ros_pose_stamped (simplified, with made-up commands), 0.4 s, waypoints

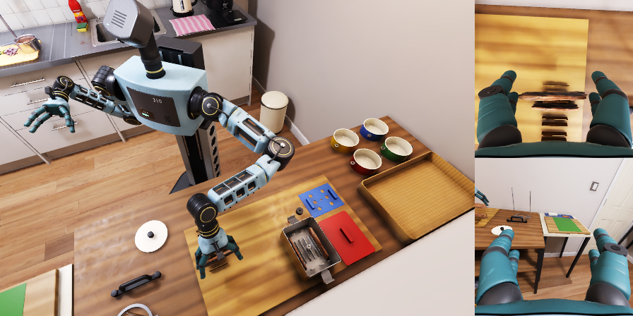R 306 -352 1091, 86 50 -14, 52 -83 19, 112, tips 19 -66 131, 19 66 131, -19 66 131, -19 -66 131. L 489 418 932, 29 30 -91, 72 -69 1, 109, tips 19 63 131, 19 -63 132, -19 -66 130, -19 66 130. Base. Camera 646 543 1706, -57 -22 -79, -36 93 -1
right_pose: {position: {x: 0.3065, y: -0.3524, z: 1.0912}, orientation: {x: -0.705, y: -0.266, z: -0.648, w: 0.108}}
right_gripper: {position: 0.1117}
right_thumb: {thumb_x: 0.0186, thumb_y: -0.0658, thumb_z: 0.1312}
right_index: {index_x: 0.0186, index_y: 0.0657, index_z: 0.1312}
right_middle: {middle_x: -0.0186, middle_y: 0.0657, middle_z: 0.1312}
right_ring: {ring_x: -0.0186, ring_y: -0.0657, ring_z: 0.1312}
left_pose: {position: {x: 0.4886, y: 0.4181, z: 0.9319}, orientation: {x: -0.899, y: -0.384, z: -0.197, w: 0.080}}
left_gripper: {position: 0.1094}
left_thumb: {thumb_x: 0.0186, thumb_y: 0.0629, thumb_z: 0.1312}
left_index: {index_x: 0.0186, index_y: -0.0627, index_z: 0.1315}
left_middle: {middle_x: -0.0186, middle_y: -0.0661, middle_z: 0.1299}
left_ring: {ring_x: -0.0186, ring_y: 0.0662, ring_z: 0.1299}
base: {forward: 0.0000, left: 0.0000, turn_left: 0.000}

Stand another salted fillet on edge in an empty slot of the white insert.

right_pose: {position: {x: 0.3065, y: -0.3525, z: 1.0911}, orientation: {x: -0.705, y: -0.267, z: -0.648, w: 0.108}}
left_pose: {position: {x: 0.4481, y: 0.4839, z: 0.9813}, orientation: {x: -0.818, y: -0.550, z: -0.146, w: 0.085}}
left_gripper: {position: 0.1103}
left_thumb: {thumb_x: 0.0187, thumb_y: 0.0633, thumb_z: 0.1310}
left_index: {index_x: 0.0186, index_y: -0.0637, index_z: 0.1311}
left_middle: {middle_x: -0.0186, middle_y: -0.0602, middle_z: 0.1318}
left_ring: {ring_x: -0.0186, ring_y: 0.0601, ring_z: 0.1319}
base: {forward: -0.0001, left: 0.0000, turn_left: 0.000}
